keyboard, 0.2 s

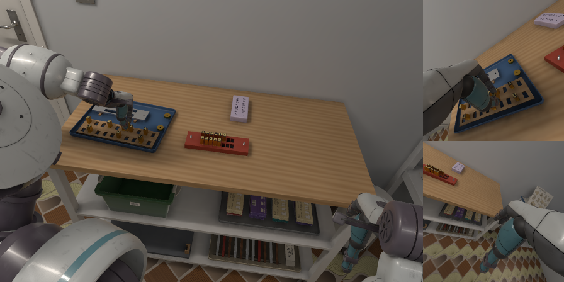R 354 593 328, 0 100 0, 43 0 90, 119, tips 21 -13 152, 30 130 154, 6 130 155. L -276 732 846, 1 100 0, -12 0 -99, 1, tips 22 -43 153, 24 -73 155, 9 -55 80. Base. Camera 831, 4 69 72, 100 -6 0

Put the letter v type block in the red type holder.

L> d40 r6 s2 i1 q1 x1
